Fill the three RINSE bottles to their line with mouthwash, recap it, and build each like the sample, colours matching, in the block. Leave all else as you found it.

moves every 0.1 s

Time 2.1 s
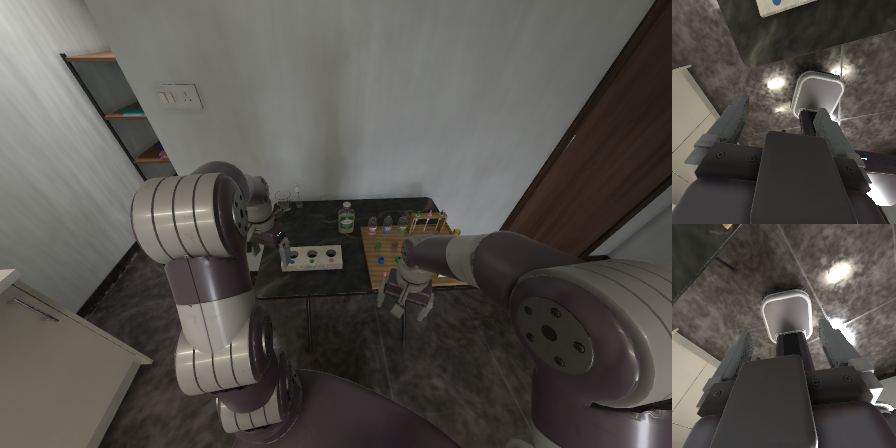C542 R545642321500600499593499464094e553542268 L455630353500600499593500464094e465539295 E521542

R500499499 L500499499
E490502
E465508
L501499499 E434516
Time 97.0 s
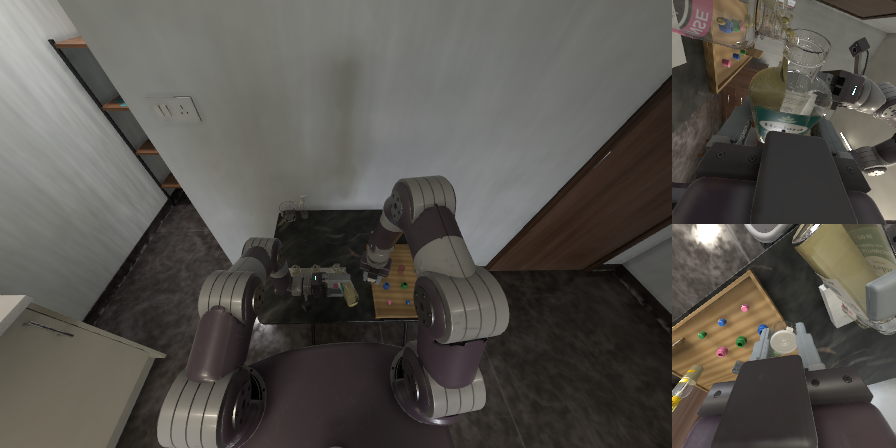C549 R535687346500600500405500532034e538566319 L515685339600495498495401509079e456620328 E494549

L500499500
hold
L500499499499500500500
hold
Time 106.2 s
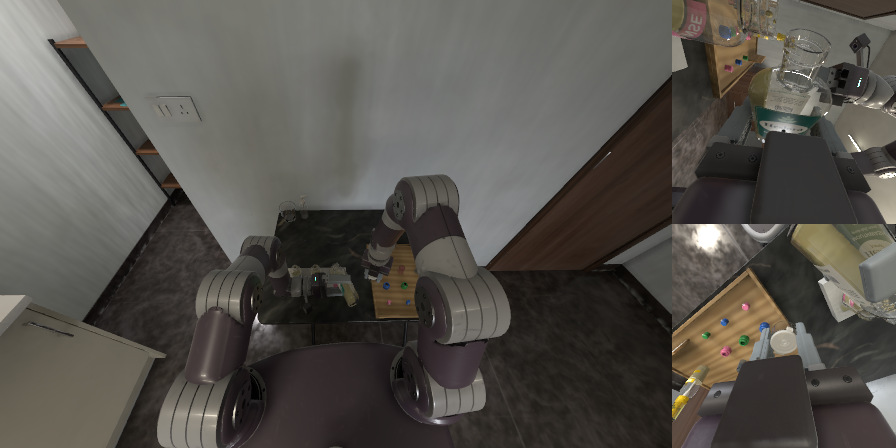C549 R537685347500600500408500539034e540564318 L515684338600499502499400501079e456617327 E494549

R510485510500514500500 L503493494513491506500
R510485511499515500500 L503494496514490507500
R510485510499514500500 L504495498514490508500
R510485510500514500500 L505497499513490509500
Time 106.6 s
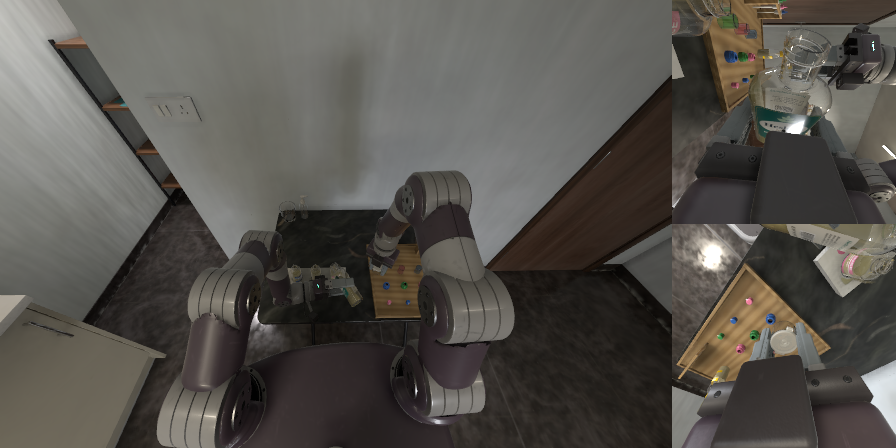C549 R540680351499600499417500555034e543562317 L516682337599506516509402484079e458609326 E494549

R510484511500514499500 L505498499513490509500
R510485510500515499500 L506499501513490509500
R510485510500514500500 L506500503512490509500
R508487509500512500500 L507502503511490510500
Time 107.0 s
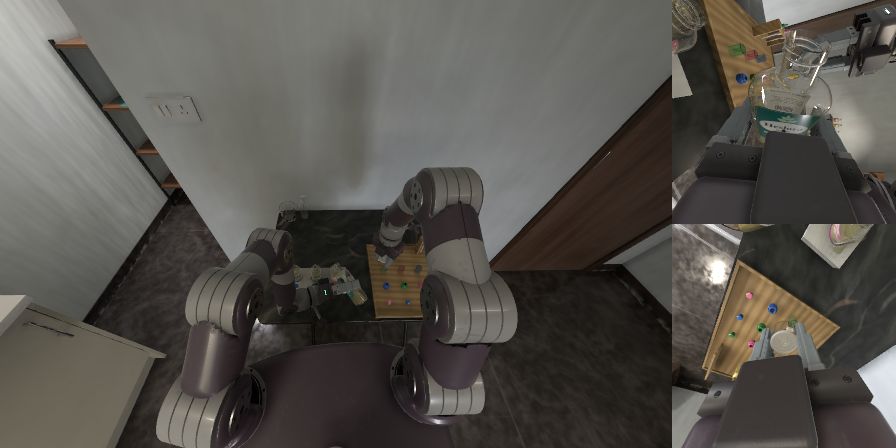C549 R545673357500600499433500574034e545559316 L519682338592516535528410466079e465604322 E494549

R507489507500510500500 L507503505511490511500
R504493503500506500500 L507504506511490511500
L507505507511489511500
L507505508510489512500
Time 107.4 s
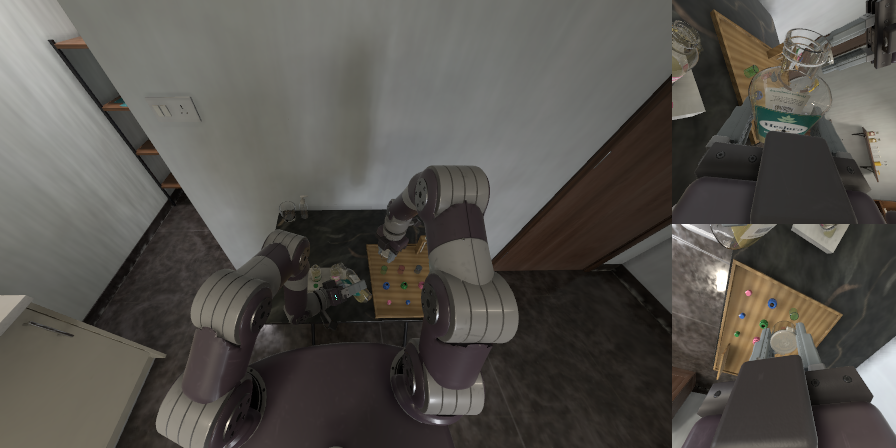C549 R547670359500600499440500580034e546558316 L522684341583524551548423458079e476603318 E494549

L507506509509489513500
L507508510509489513500
L506509510508489513500
L506511511507489513500
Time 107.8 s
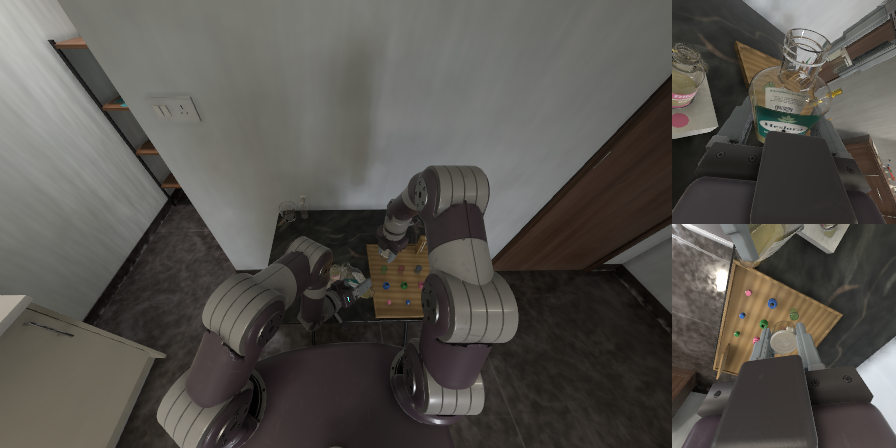C549 R547670359500600499440500580034e546558316 L525688346568531567569441457079e488602312 E494549

L506511512507489513500
L505511513507489514500
R497499499 L505513513506489514500
R487500499 L504514514506489514500
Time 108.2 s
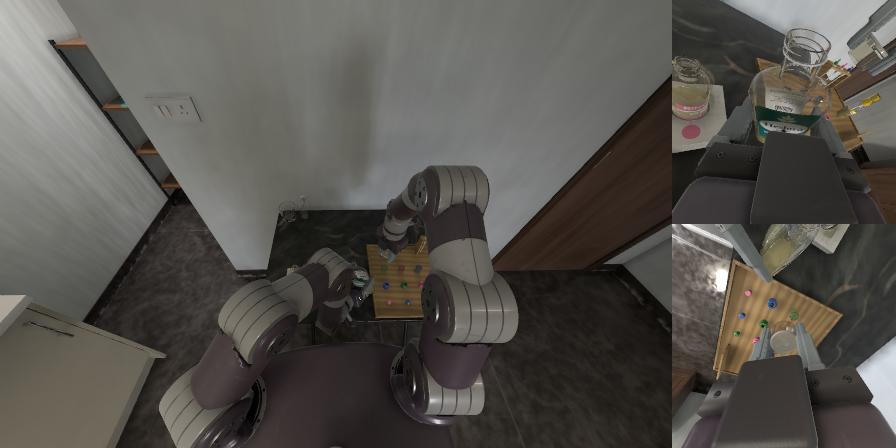C549 R547670359500600499440500580034e546558316 L527694352549535580585462464079e499605306 E494549

R476501498 L503514515505490515500
R465501498 L502514515504490515500
R460503498 L501515515504489515500
R467507498 L500516515503489514500
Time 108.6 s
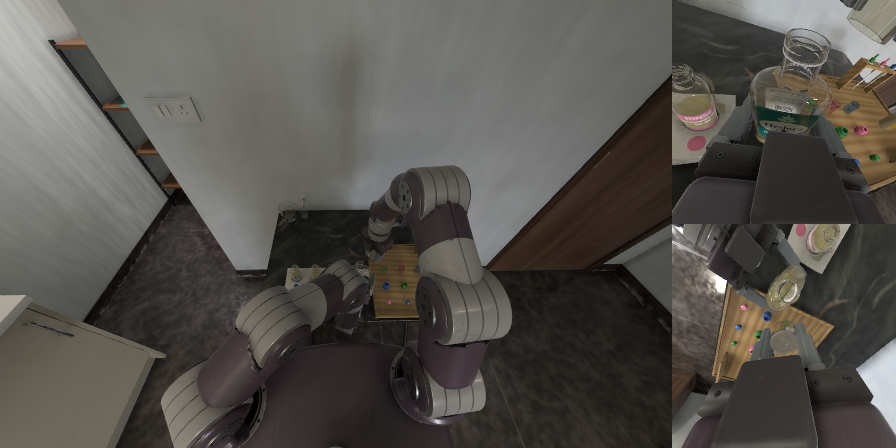C549 R536671359500600499440501580034e538559316 L528700358531537587595482474079e506611302 E494549

R479512498 L500516514502490513500
R490516499 L501514509501494509500
R497517499 L500512504501497504500
R499511499 L500507501
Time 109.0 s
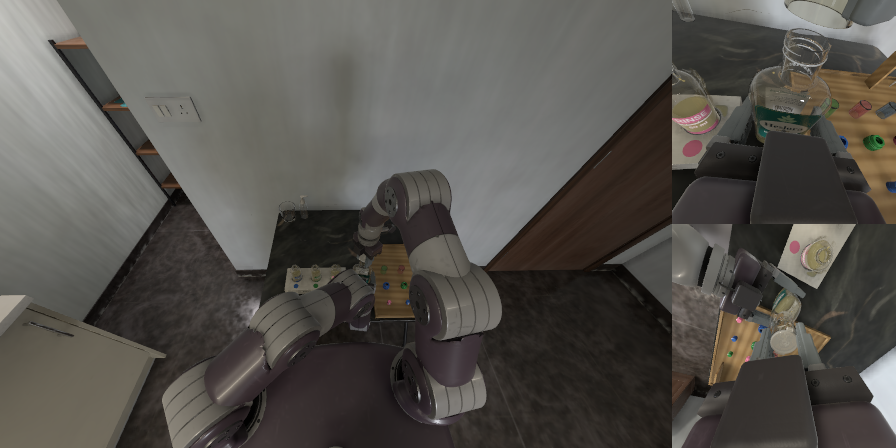C549 R528678359500600499440501580034e535564319 L528707363513538591599500486079e509618300 E494549

L500501499500500500500
hold
L499501499
hold
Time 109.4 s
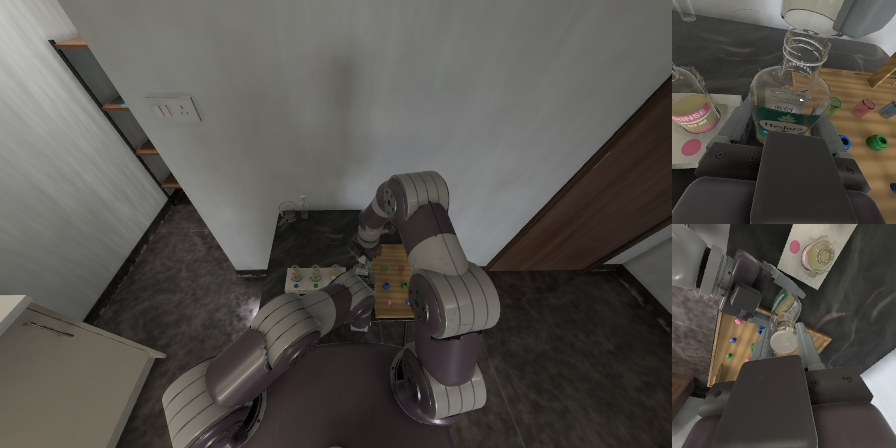C549 R528679359500600499440500580034e535564320 L528708364513538592599500486079e509619301 E494549

hold
R500506501
R500513502
R500515501
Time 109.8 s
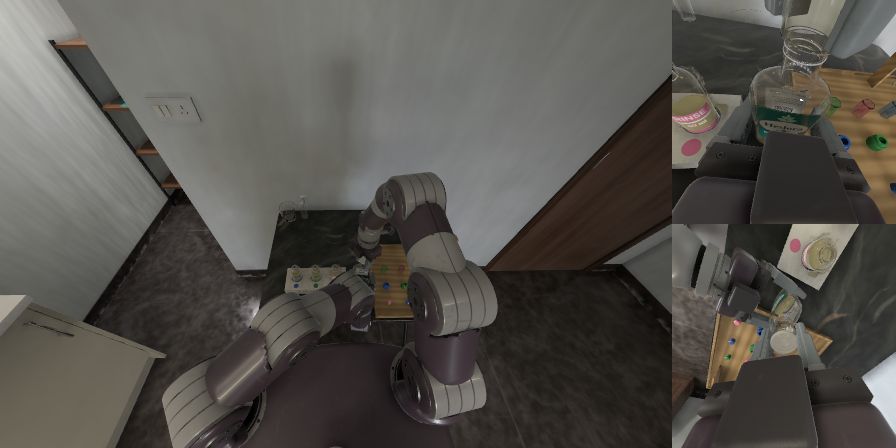C549 R529681359500600499440501580034e535567322 L528708364513538591599500486079e509618301 E494549

R500513499500503500500
R499507499500522500500
R499502499500543500500
R499501499501553500500
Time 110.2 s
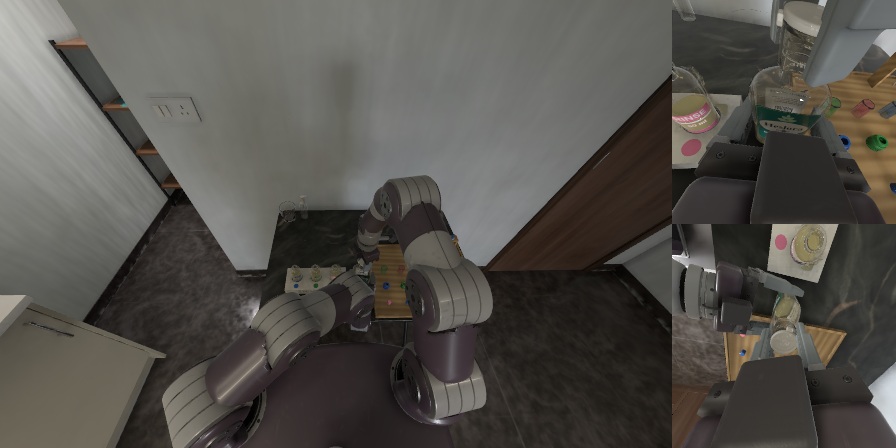C549 R529685360500600499469501595034e535569324 L528708364513538592599500486079e509619301 E494549

R499501500500555500500
R499501500500555500500
R499501500500555500500
R499501500500555500500
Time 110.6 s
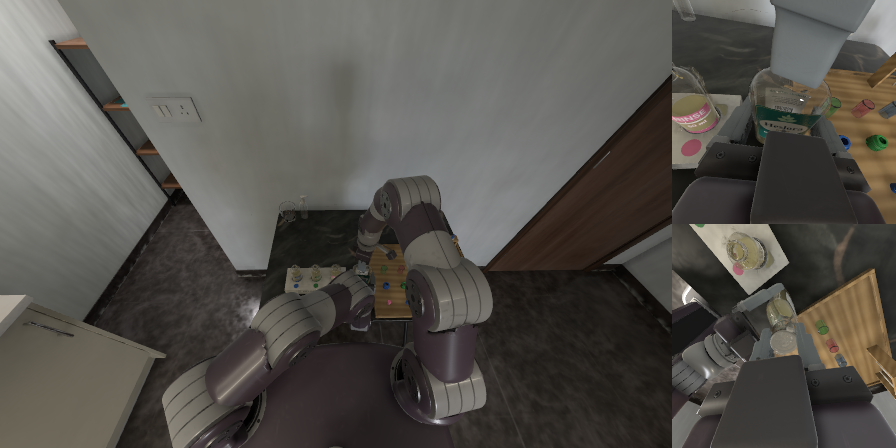C549 R529685360500600499548501588034e535569324 L528708364513538591599500486079e509619301 E494549

R499501500500554500500
R499501499500554500500
R499501499500555500500
R499501500500555500500
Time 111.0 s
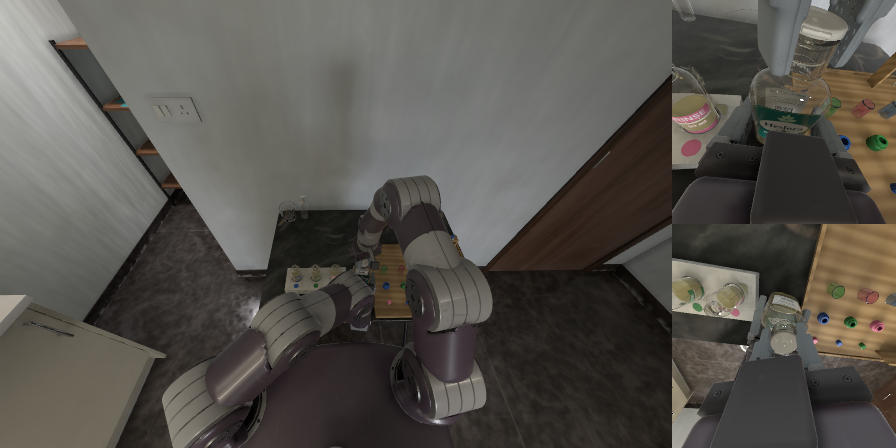C549 R529685360500600499594500534034e535569324 L528708364513538591599500486079e509619301 E494549

R499501500500555500500
R499501499500555501500
R499501499500555501500
R499501499500555501500
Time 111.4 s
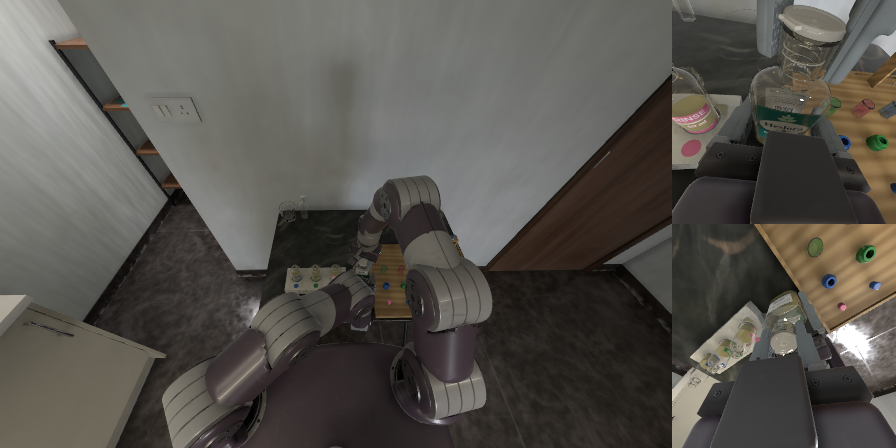C549 R529686360500600499584500446034e535569324 L528708364513538592599500486079e509619301 E494549

R499501499500554501500
R499501499500554501500
R499501499500555501500
R500501499500555501500
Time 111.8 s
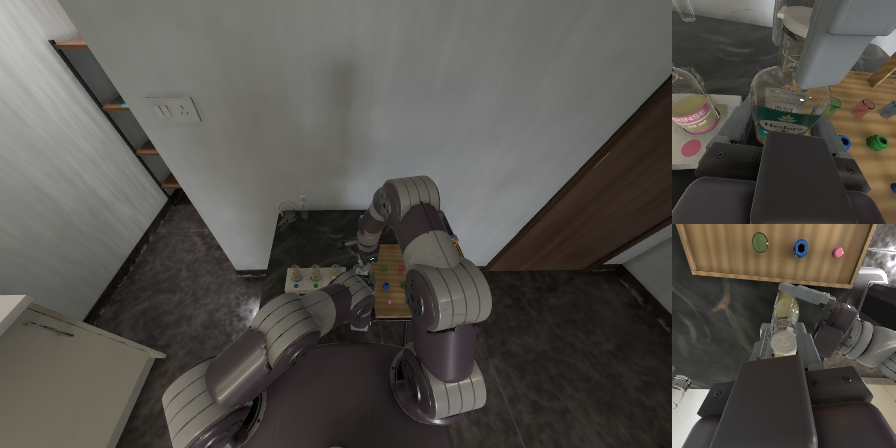C549 R529686360500600499518499402034e535569324 L528708364513538592599500485079e509619301 E494549

R500501499500555501500
R499502499500555501500
R499502499500555501500
R499501499500555501500
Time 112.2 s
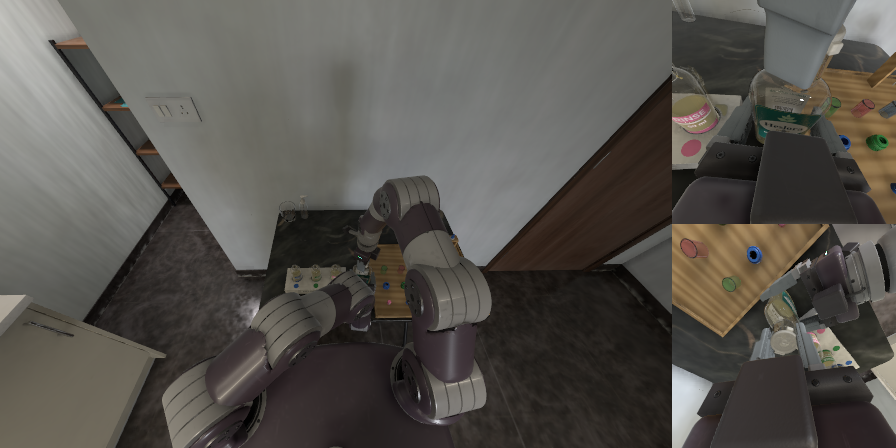C549 R529686360500600499440499420034e535570324 L528708364513538592599500485079e509619301 E494549

R500501499500551501500
R499501499500532500500
R499501499500512500516
hold
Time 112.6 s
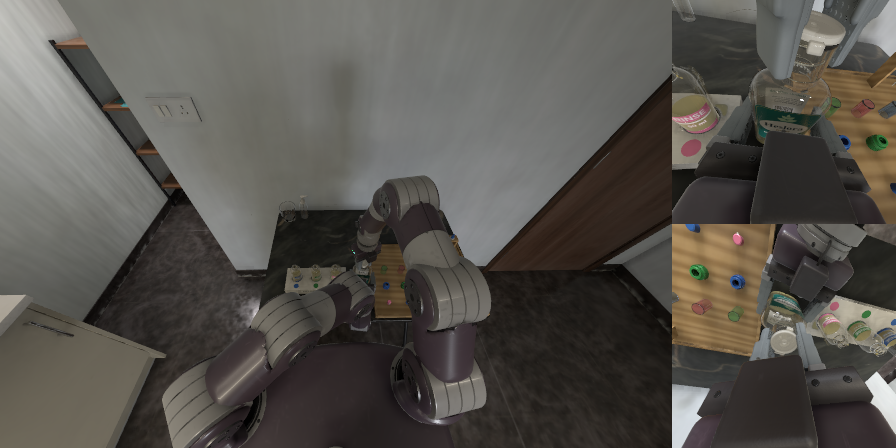C549 R529686360500600499410500457034e535570324 L528708364513538592599500485079e509619301 E494549

hold
hold
hold
hold
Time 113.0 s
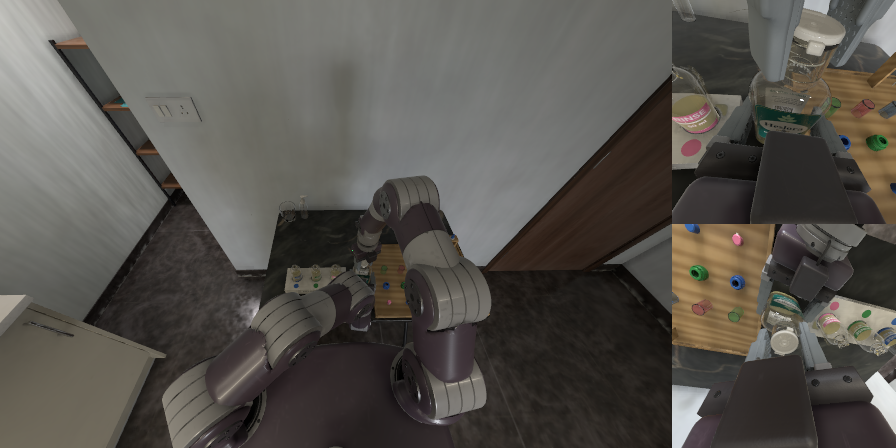C549 R529686360500600499409500458050e535570324 L528708364513538592599500486079e509619301 E494549

hold
hold
R499499499501496500500
R499499499501478500500
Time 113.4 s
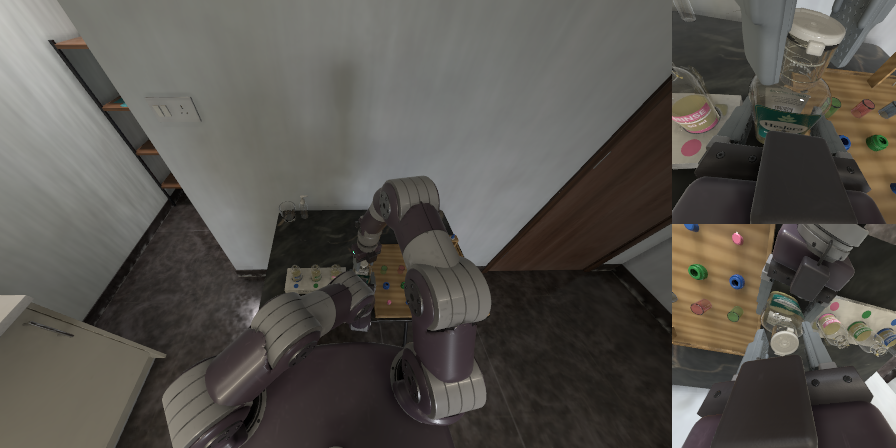C549 R529686360500600500410500456050e535570324 L528708364513538592599500486079e509619301 E494549

R499499499500459500500
R500499499500450500500
R500499499500448500500
R499499499500447500500
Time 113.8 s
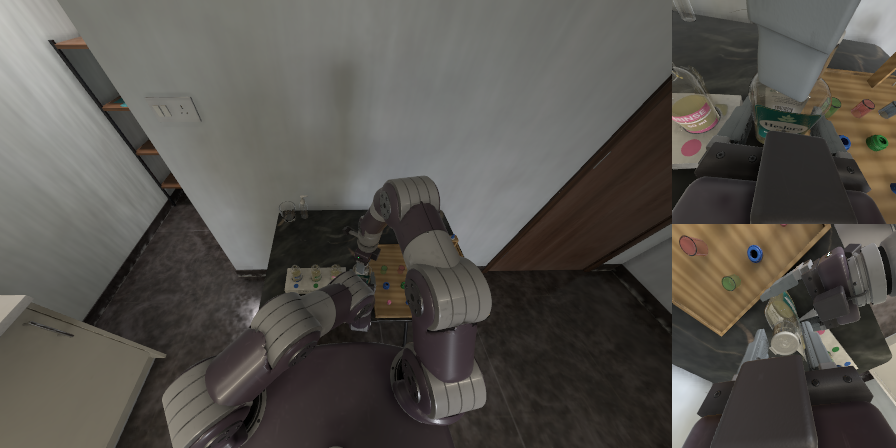C549 R529686360500600499459499409050e535570324 L528708364513538592599500486079e509619301 E494549

R499499499500447500500
R499500499501448500500
R499499499501448500500
R499499499500448499500
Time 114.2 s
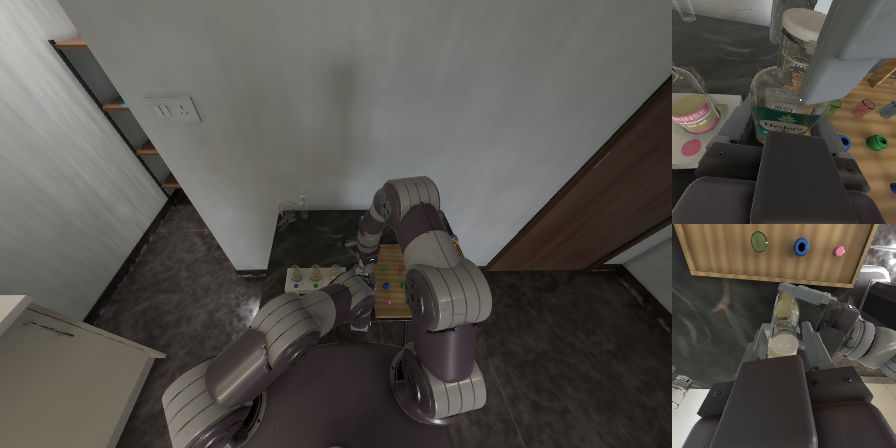C549 R528686360499600500537500407050e535570324 L528708364513538592599500486079e509619301 E494549

R500499500500448499500
R500499500500448500500
R499499499500448500500
R499499499500448500500
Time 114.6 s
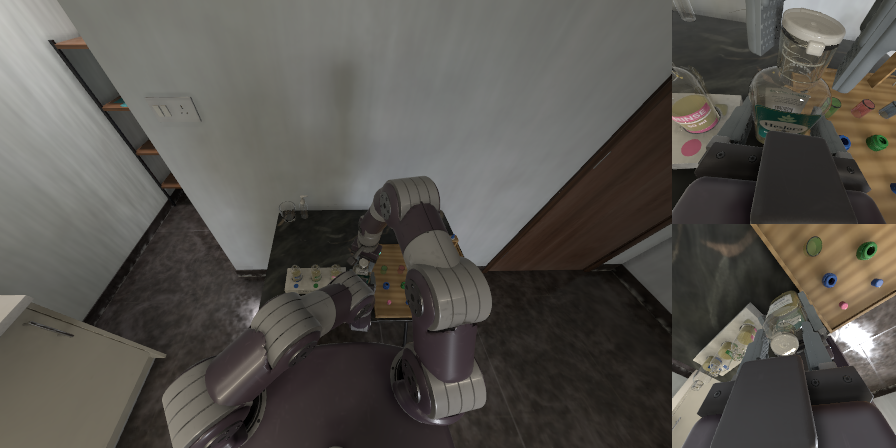C549 R529686360500600499592500461050e535570324 L528708364513538592599500486079e509619301 E494549

R499499499500448500500
R499499499501448500500
R499500499501452500460
R500499499500470499460
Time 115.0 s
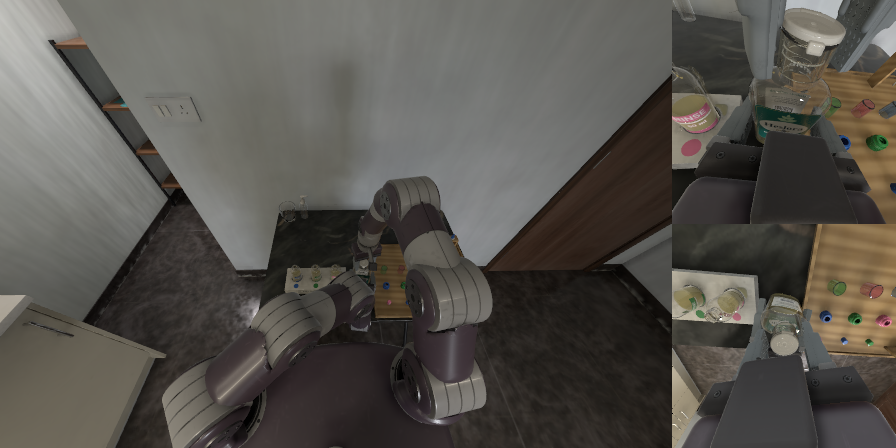C549 R528686360499600500594501535038e535570324 L528708364513538592599500486079e509619301 E494549

R500499499500489499462
hold
R500499499500504500500
R499499499500523500500
